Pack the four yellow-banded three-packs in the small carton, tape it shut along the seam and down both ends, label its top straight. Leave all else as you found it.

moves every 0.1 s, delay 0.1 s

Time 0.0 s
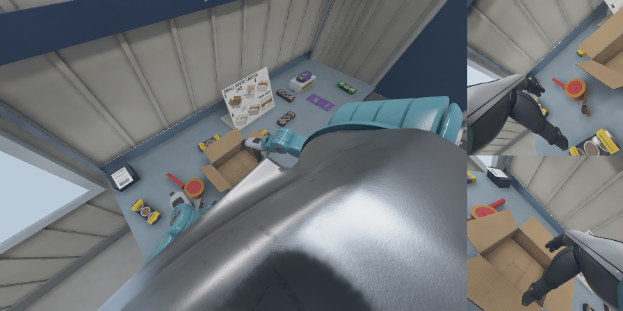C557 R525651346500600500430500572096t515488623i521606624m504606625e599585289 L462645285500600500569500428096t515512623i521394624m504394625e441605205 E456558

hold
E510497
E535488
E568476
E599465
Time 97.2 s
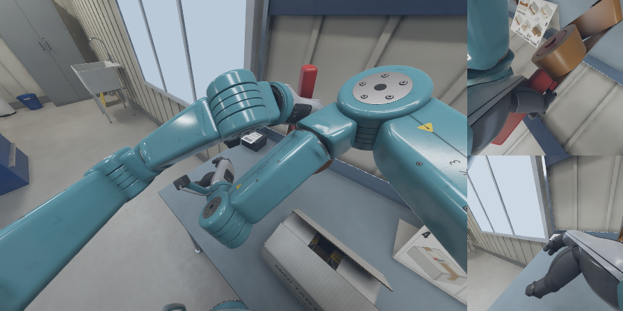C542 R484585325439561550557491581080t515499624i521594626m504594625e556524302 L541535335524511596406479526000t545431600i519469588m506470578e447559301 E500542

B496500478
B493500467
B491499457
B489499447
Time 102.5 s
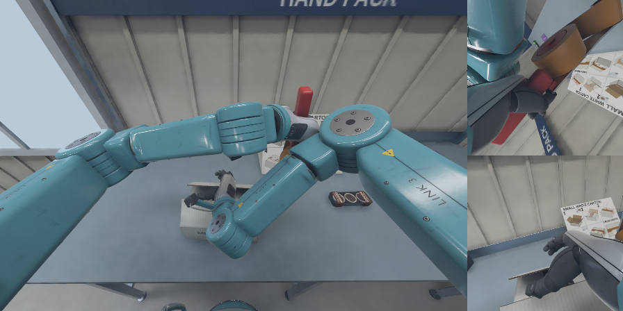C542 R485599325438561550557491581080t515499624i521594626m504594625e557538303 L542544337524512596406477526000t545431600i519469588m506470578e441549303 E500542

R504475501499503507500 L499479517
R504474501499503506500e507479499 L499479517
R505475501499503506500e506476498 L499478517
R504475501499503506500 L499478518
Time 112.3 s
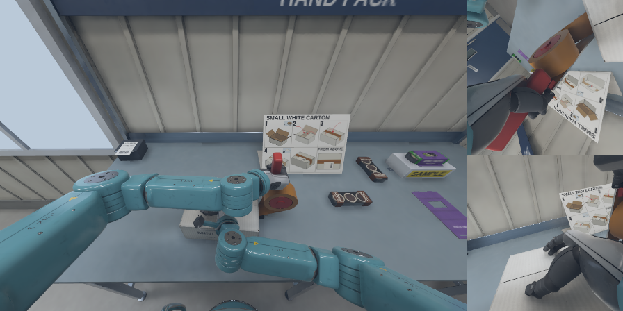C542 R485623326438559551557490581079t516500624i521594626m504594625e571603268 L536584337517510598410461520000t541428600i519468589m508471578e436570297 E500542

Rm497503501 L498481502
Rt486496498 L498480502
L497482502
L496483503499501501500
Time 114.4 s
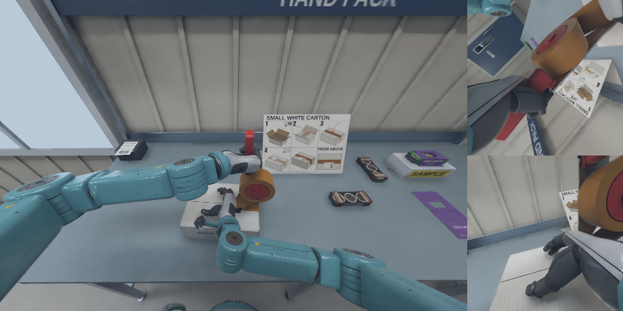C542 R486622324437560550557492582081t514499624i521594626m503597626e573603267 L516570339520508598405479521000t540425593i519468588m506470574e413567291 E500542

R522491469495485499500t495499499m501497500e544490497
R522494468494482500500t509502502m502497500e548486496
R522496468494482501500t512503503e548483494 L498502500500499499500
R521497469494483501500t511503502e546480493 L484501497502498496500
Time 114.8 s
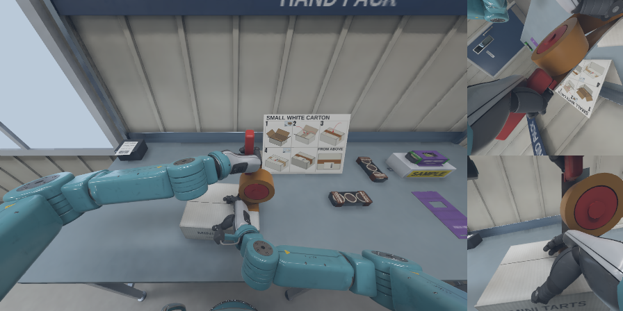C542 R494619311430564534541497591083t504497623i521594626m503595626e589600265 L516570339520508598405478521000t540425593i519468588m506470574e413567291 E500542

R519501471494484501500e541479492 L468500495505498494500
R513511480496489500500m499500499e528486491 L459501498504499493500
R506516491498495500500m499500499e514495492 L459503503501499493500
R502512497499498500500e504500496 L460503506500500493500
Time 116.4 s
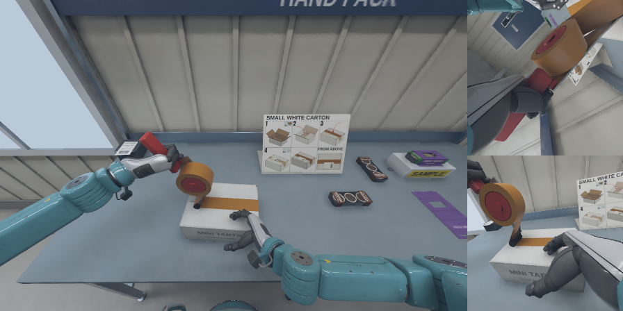C542 R502621298424564513519502598080t515500625i521594626m506594626e606593261 L456572342519499598403517519000t539425593i519468588m507470574e379574244 E500542

L459509505500499493500
L456511505499499489500
L455514505499499486500e512521484
L463513504499499486500e513521490
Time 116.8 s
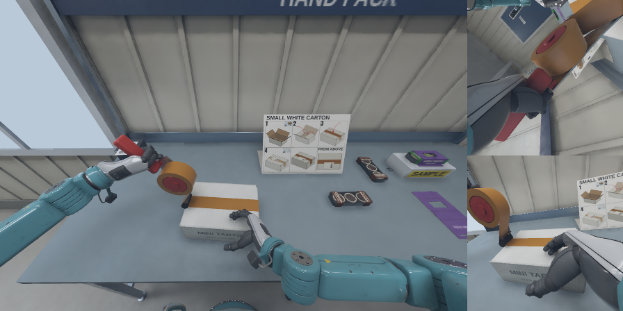C542 R502621298424564513519502598080t515500625i521594626m505594625e606593261 L439575344519498598406529518000t540425593i519468588m507470574e379578236 E500542

L474513503499499488500t499486482m500499496e511517495
Rm495499501 L479512503499499489500e510514497
L481513503499499489500e510512499
L482513502498499488500e509511500
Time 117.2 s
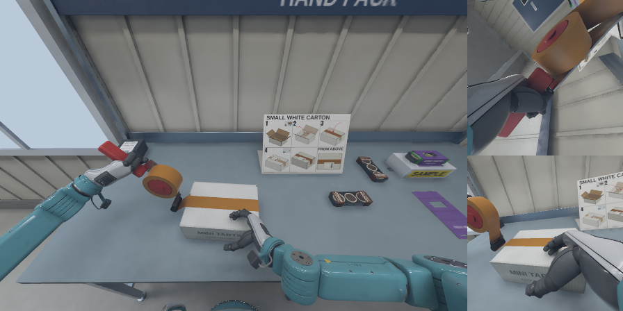C542 R502621298424564513519502598080t515500625i521594626m504594625e606593260 L426580345518496598412544518000t542425592i519468588m506469572e384585233 E500542

L485513502498499488500e509511501
L486513502498499489500e509511502
L486513502498500489500e510510503
L487514501498500489500e510510503
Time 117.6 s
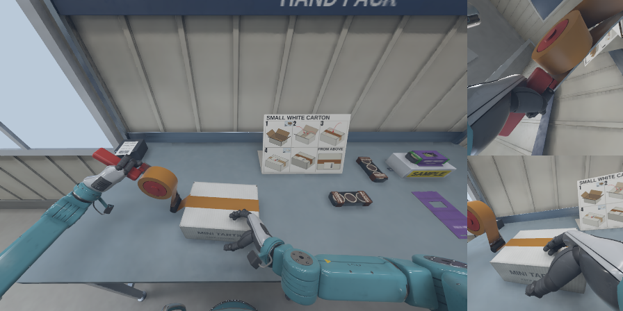C542 R502621298424564513519502598079t515500625i521594626m504594625e606593260 L419585345517494598420557517000t542425592i519468588m507469572e388589233 E500542

L488515501499499489500e510510504
L489516501499499489500e510510505
L490514502498500489500e509508506
L494509501498500492500e506505504
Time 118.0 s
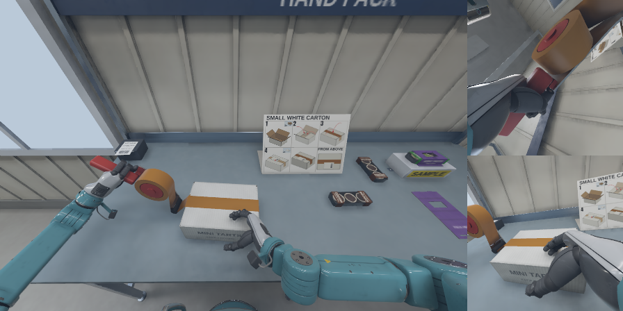C542 R502621298424564513519502598079t515500625i521594626m504594625e606593260 L414592346515492598429568516000t542425592i519468588m507469572e392594235 E500542

Rm495500500 L498503501e502502501
hold
hold
hold
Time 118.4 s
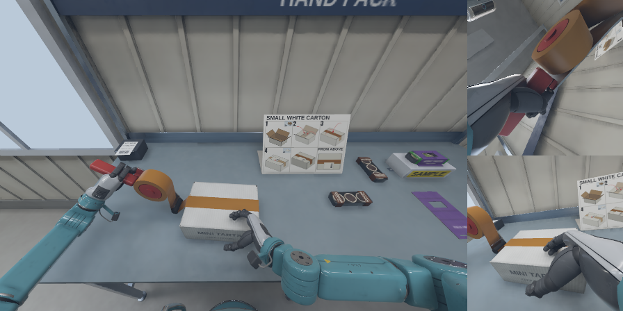C542 R502621298424564513519502598080t515500625i521594626m504595625e606593260 L412594346515492599433573516000t542425592i519468588m507469572e394595236 E500542

L499509500499498493500
L497518500500497488500
Rm495499501 L497522501501496486500
L497520501500496487500
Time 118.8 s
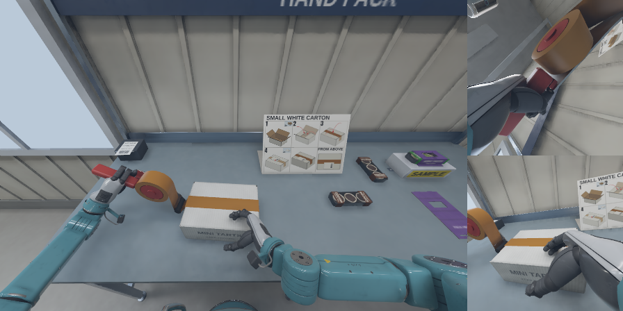C542 R502621298424564513519502598080t515500625i521594626m504595625e606593260 L411599346512490599440579515000t542425592i519468588m506469572e397598236 E500542

L499513501499497489500
L500504501499499492500
L500500502499500493500
L500500502499500493500
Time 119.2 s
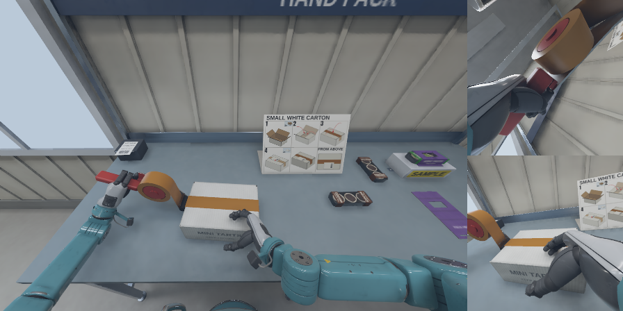C542 R502621298424564513519502598080t515500625i521594626m504594625e606593261 L410603346507488599450586514000t542425592i519468588m506469572e403602238 E500542

L500500502498500492500
L501499502498500493500
L501499501499500495500
hold
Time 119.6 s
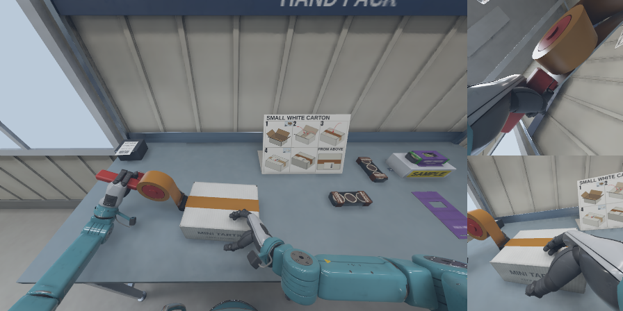C542 R502621298424564513519502598080t515500625i521594626m504594625e606593260 L410603347507488599457589513000t542425592i519468588m506468572e405603239 E500542

L501500501
hold
hold
L503497499500498499500
L504495498500497501500
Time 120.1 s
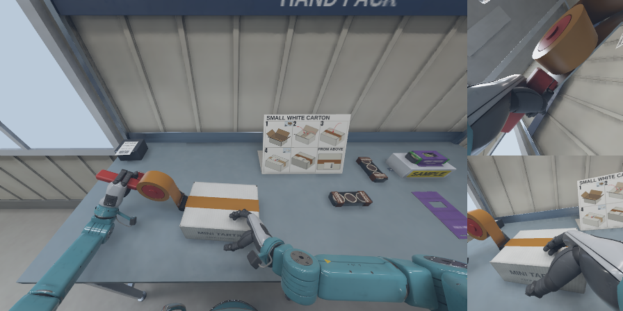C542 R502621298424564513519502598080t515500625i521594626m504594625e606593260 L410603347506488599457589514000t542425592i519468588m506468572e405603239 E500542

L504496499500498498500
L502498501499499494500
L501499502499499492500
L501499501499499492500
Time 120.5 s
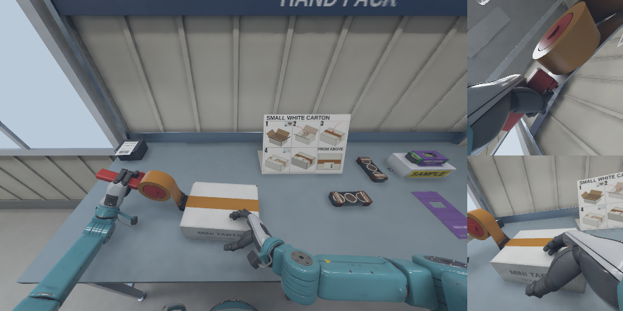C542 R502621298424564513519502598080t515500625i521594626m504594625e606593260 L411602346504487599457590513000t542425593i519468588m506467572e406603238 E500542

L502500501
L502500501
Lt499485481
hold
Rm496500502
L503501500
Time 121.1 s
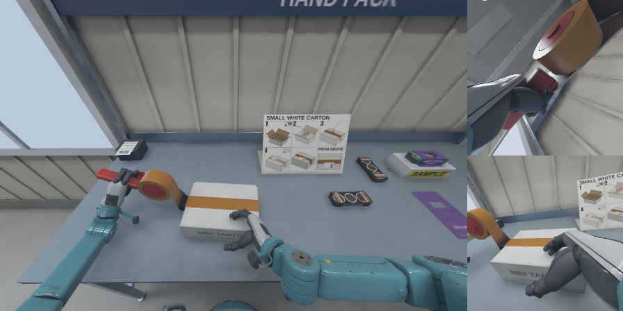C542 R502621298424564513519502598080t515500625i521594626m504594625e607593260 L411602347503487599460591513000t543426592i519468588m506467572e407604238 E500542

L505504500499500499500
Rm496500501 L506507500499500501500
L507508500499500502500
Rm496500500 L507508500499499501500
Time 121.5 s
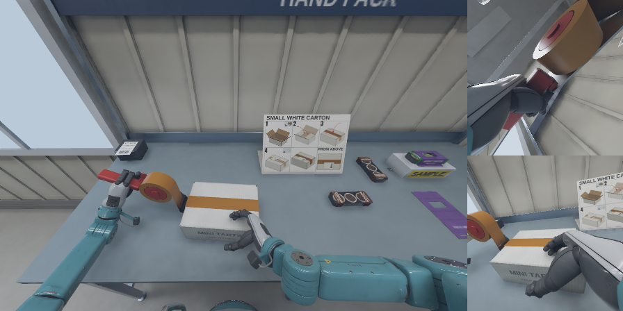C542 R502621298424564514519501598079t515500625i521594626m504594626e607593260 L412604346504487599457589514000t543426592i519468588m506467572e407604239 E500542

L507508501499499501500
L506506501499500501500
hold
hold
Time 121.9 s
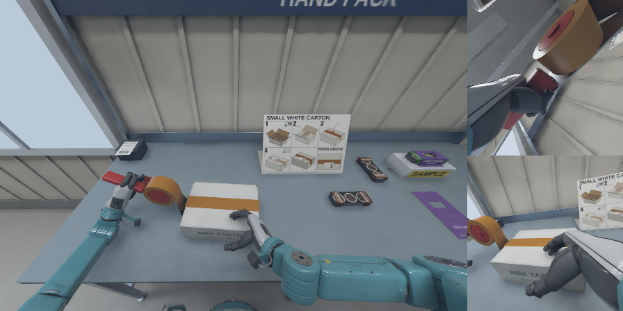C542 R502621298424564514519502598079t515500625i521594626m504594625e606593260 L414607346505487599452587514000t543426592i519468588m506467572e407604240 E500542

Rm495500500
hold
L503499500
L506494499499499502500
L509489498499499507500
L510486498500499510500
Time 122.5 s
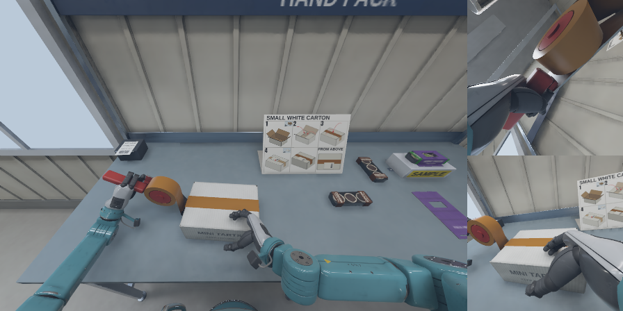C542 R502621298424564513519502598080t515500625i521594626m504595625e606593260 L415605346506487599448584514000t543426592i519468588m506467572e407604239 E500542

L510485498500500510500
Rm495500501 L512481498500500512500
L514478499500500514500
L514477499501500516500
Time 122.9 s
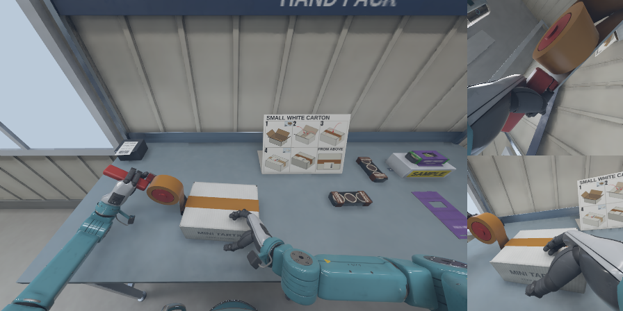C542 R502621298424564513519502598080t515500625i521594626m504595625e606593260 L420598345508487599433573515000t544425592i519468588m506468571e402601234 E500542

L511478499501500516500
L506479500500500516500
L500481501500500515500
L486484502500501510500
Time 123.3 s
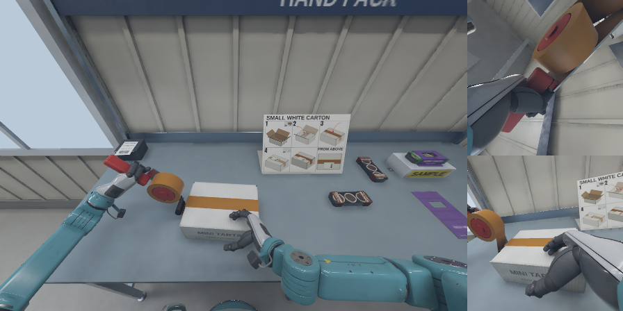C542 R502621298424564513519502598080t515500625i521594626m504595625e606593260 L424589345510487599417553516000t544425592i519468588m506468571e394596232 E500542

L471488502
Rm495499501 L463487503
R501505500 L463484503
R501497500 L466476503
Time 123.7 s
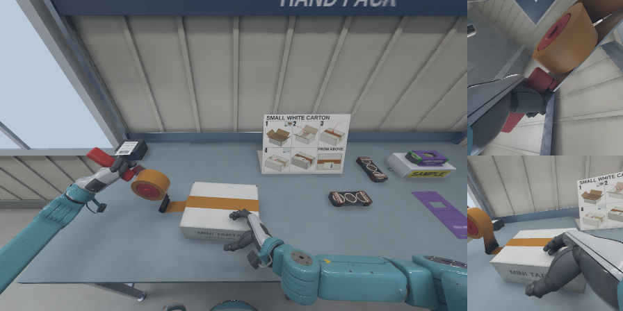C542 R502621298424564513519502598080t515500625i521594626m504595625e606593260 L412584345512488598414548517000t544425592i519468588m506468571e387589233 E500542

R501489500 L471472503
R500490500 L483480502
R500495500m502500500 L495492501
Rm504501500 L500499500
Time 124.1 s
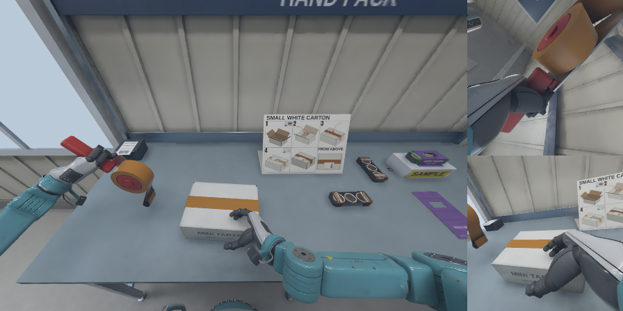C542 R502618298425565512519504598079t515500625i521594626m499594626e606592261 L402575346513488598414548517000t544425592i519468588m506468571e382582234 E500542

R500499500m504500499 L500499500
hold
hold
hold
L500501500
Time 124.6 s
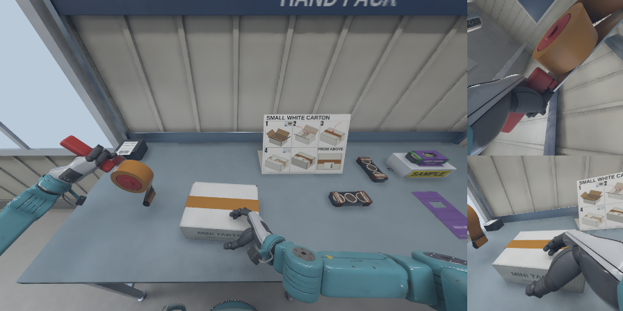C542 R502618298425564512519504598079t515500625i521594626m504594625e606592262 L402575346512488598414548517000t544425592i519468588m506468571e382582234 E500542

hold
hold
hold
Le495494500
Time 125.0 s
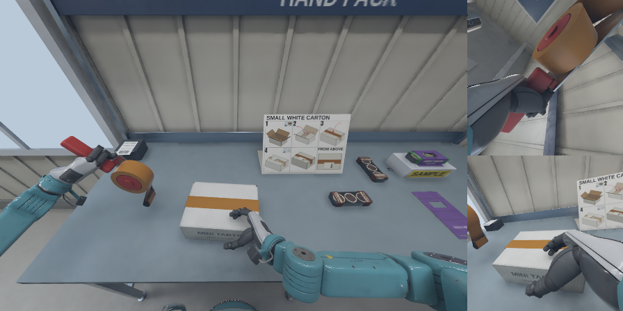C542 R502618298424564512519504598079t515500625i521594626m504594625e606592262 L402575346512488598414548517000t544425592i519468588m506468571e382582234 E500542

L501499500e490486500
Le488480501
Le488478502
Le489478504
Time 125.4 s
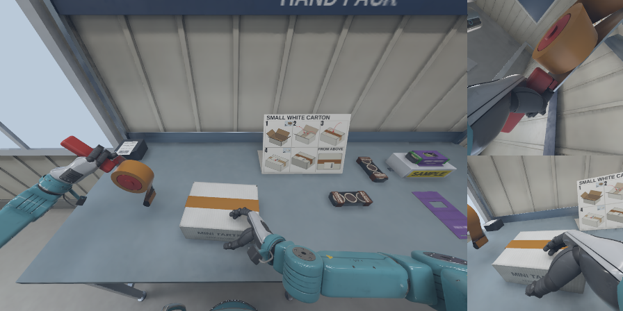C542 R502618298424564512519504598079t515500625i521594626m504594625e606592262 L402575346512488598414548517000t544425592i519468588m506468571e379578234 E500542

Le490479504
Le491479505
Le492480506
Le493481506
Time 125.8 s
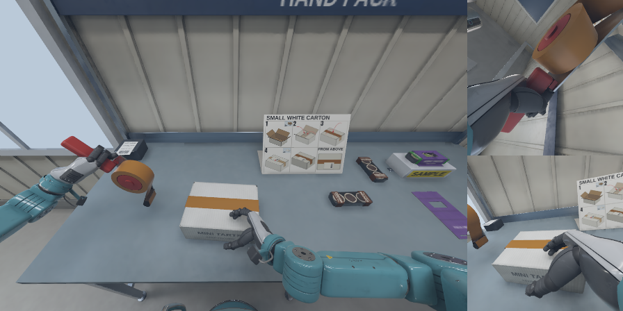C542 R502618298425564512519504598079t515500625i521594626m504594625e606592262 L402575346512488598414548517000t544425592i519468588m506468571e375569236 E500542

Le494483506
Le495484506
R500498500 L502499500e497487506
R500483501500501501500 L518497503500496495500e500497503
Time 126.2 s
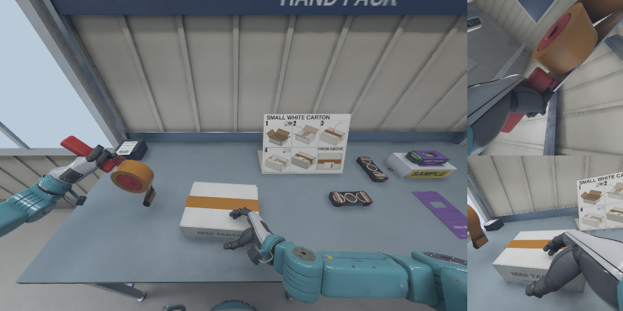C542 R502618298425564512519504598079t515500625i521594626m504594625e606592262 L402575346512488598414548517000t544425592i519468588m506468571e372562239 E500542

R500467502499502502500 L537494507500491491500e504512501
R501464506497506506500 L549494510500489488500e510527502
R501471511495510509500 L551493510500488488500e516538504
R501481513494512511500 L551493510500488488500
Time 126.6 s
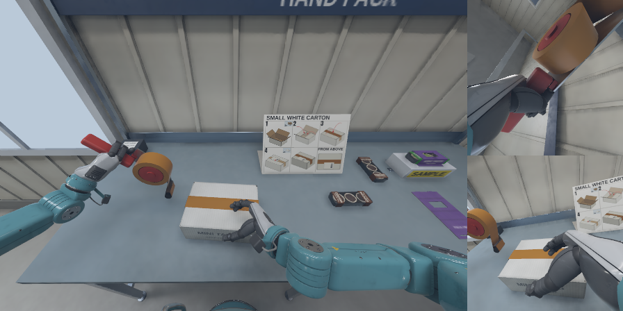C542 R502606300422560515525509596079t515500625i521594626m504594625e605590265 L417573350498485599418557507000t544425592i519468588m506468571e374566240 E500542

R501487513494512512500 L551493509500489488500
R501490513494512512500e493506498 L551492510501489487500
R500491513494513512500e491506499 L551492510501489487500
R500491514494513512500 L550492510501489488500
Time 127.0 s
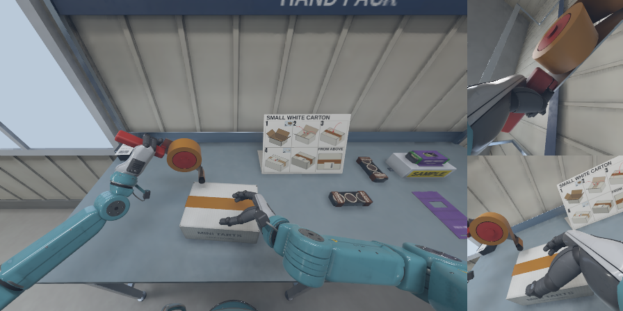C542 R502600306416548524539522589079t515500625i521594626m504594625e602593265 L437571354479486597429570495000t544425592i519468588m506468571e389589243 E500542

R501491514494513512500 L550491510501489488500
R501491513494513512500 L550492510501488487500e578533518
R500491513494513512500 L548492510501489487500e569518521
R499491513494513512500e482512496 L532495507500493491500
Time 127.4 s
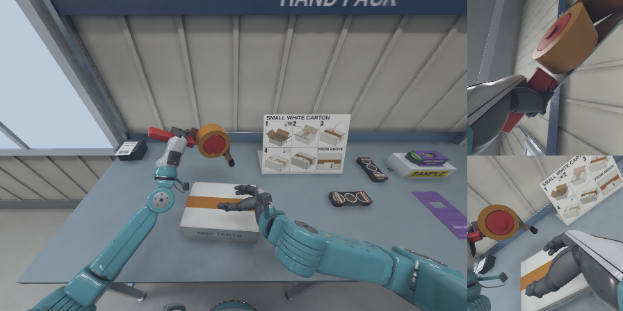C542 R502595312414536537549538578079t515500625i521594626m504594625e597596264 L457568358461489591442580485000t544425592i519468588m506468571e419607249 E500542

R499490513494512512500e477516491 L513497502
R499490512494512512500e473519487
R499490512494513512500e469518486
R500491513494513512500e466516487
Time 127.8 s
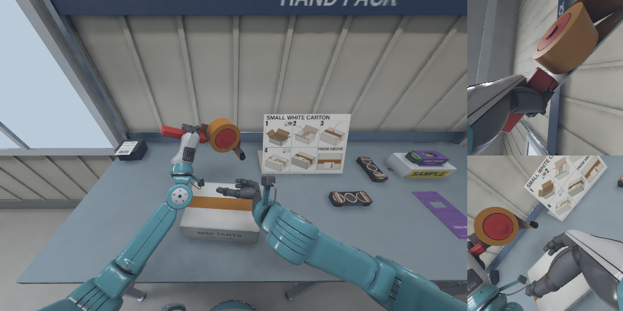C542 R502591318417525549554554565079t515500625i521594626m504594625e589602261 L463567359457491590447583483000t544425592i519468588m506468571e431609253 E500542

R500491513494513512500e465514488
R499491513494513511500e467509493
R499490513493513511500
R499490513494513512500 L500500500500500498500
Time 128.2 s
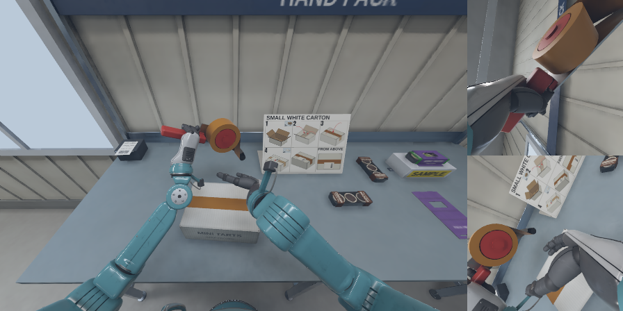C542 R502587325423516562554569549079t515500625i521594626m504594625e575608257 L463567359457491590447583483000t544425592i519468588m506468571e430609253 E500542

R499490513494513512500
R498490513494513512500 L500499500
R498489513494513512500e474497507
R498490513494513512500e479494512
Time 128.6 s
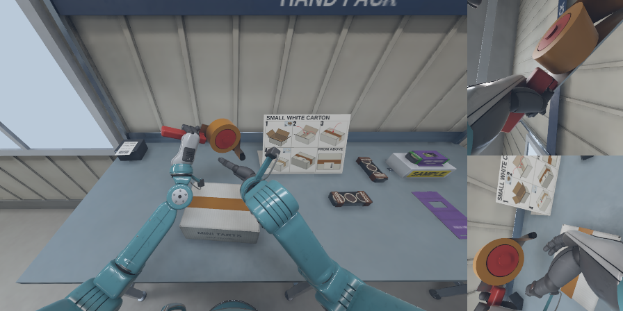C542 R502582331434510574548582532079t515500625i521594626m504594625e563608258 L463567359457491590447583483000t544425592i519468588m506468571e430609253 E500542

R499490514494513512500e483491515
R499489514494512512500e476492509
R499489512494511511500e468494500
R499494507496508507500e474497496
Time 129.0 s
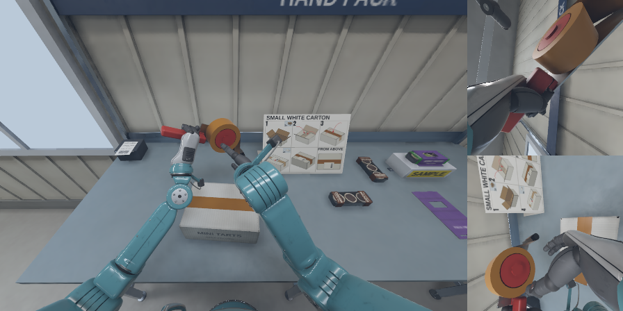C542 R502578337447507584537591516079t515500625i521594626m504594625e554605262 L463567359457491590447583483000t544425592i519468588m506468571e430609253 E500542

R499498503
hold
hold
R500499500500500500500
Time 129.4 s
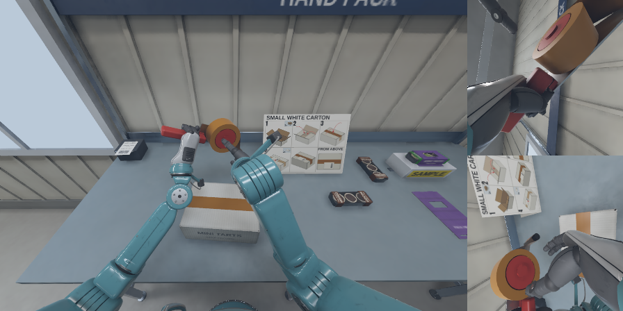C542 R502577339451507587534593512079t515500625i521594626m504594625e547604261 L463567359457491590447583483000t544425592i519468588m506468571e430609253 E500542

hold
hold
R502499498504495504500 L501495488507495500500
R503498496507491509500e524510489 L502492475513491501500
